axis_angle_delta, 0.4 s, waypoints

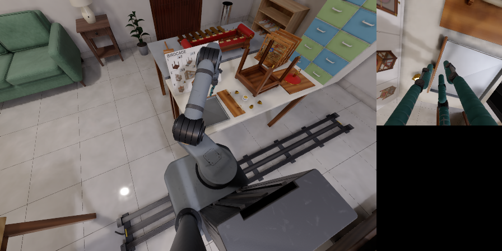R 572 -268 66, 0 0 -100, -53 -85 0, 35. Base. Camera 1 142 803, 45 -20 -87, -41 -91 0

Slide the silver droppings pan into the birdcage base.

position: 0.1 0.1 -4.5; rotation: -0.22 -0.22 -0.95 0.5
